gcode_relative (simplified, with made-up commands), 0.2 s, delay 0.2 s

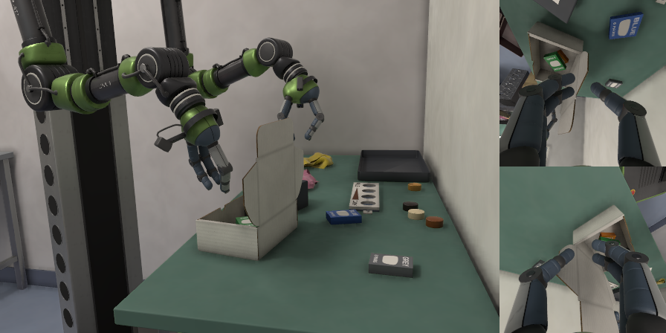R 585 -87 173, 1 32 -95, -98 21 6, 26, tips 0 -21 146, 12 22 146, -12 21 147. L 539 230 223, 25 -39 -89, 84 55 -1, 23, tips 0 21 145, 12 -20 147, -12 -20 147. Base. Camera 1206 -639 374, -68 70 -20, 72 69 -4

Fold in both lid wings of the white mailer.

T1 G91 G1 X11.9 Y5.4 Z16.1 A2.7 B-1.0 C3.0 S24.4
T1 M100 (thumb) 0.0 -2.5 0.3
T1 M100 (index) 0.0 1.1 0.3
T2 G91 G1 X0.0 Y0.0 Z0.0 A0.0 B0.0 C0.0 S23.7
